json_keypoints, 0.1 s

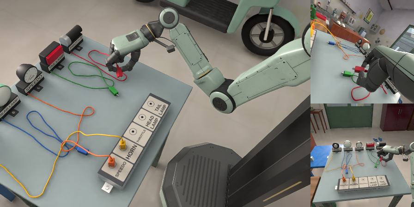R 606 -59 80, 24 30 -92, 75 55 37, 4, tips 22 39 129, 24 70 131, 8 54 76, -14 52 68. Base. Camera 407 545 827, 3 -56 -83, -96 -24 13
{"arm": {"points": [577.1, -95.5, 190.6, 596.9, -65.7, 75.4, 614.8, -52.7, 84.3], "thumb": [22.4, 38.8, 128.6], "index": [24.2, 69.8, 131.4], "middle": [8.4, 53.7, 75.7], "ring": [-13.5, 52.0, 67.7]}, "base": [0.0, 0.0, 0.000]}

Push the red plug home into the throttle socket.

{"arm": {"points": [568.3, -45.9, 196.8, 599.3, -17.9, 83.8, 612.2, -5.1, 92.3], "thumb": [25.0, 57.2, 119.0], "index": [28.2, 50.9, 119.7], "middle": [8.4, 53.7, 75.6], "ring": [-13.5, 51.2, 68.0]}, "base": [0.2, 0.0, -0.001]}
